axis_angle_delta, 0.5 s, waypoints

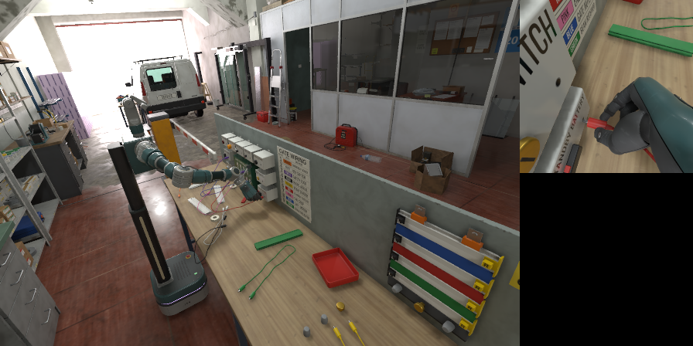R 579 -496 950, 56 13 -82, -7 -98 -20, 2, tips 15 35 124, 16 59 125, 7 45 63, -10 43 56, -22 42 51. Base. Camera 2 -1700 1763, 40 81 -44, 86 -49 -11

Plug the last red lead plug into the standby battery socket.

position: 0.4 0.0 0.0; gripper: 0.0; thumb: 0.1 0.8 -0.2; index: 0.1 -0.7 -0.2; middle: 0.0 0.0 0.0; ring: 0.0 -0.1 0.1; little: 0.1 -0.1 0.1
base: 0.0 0.0 0.0
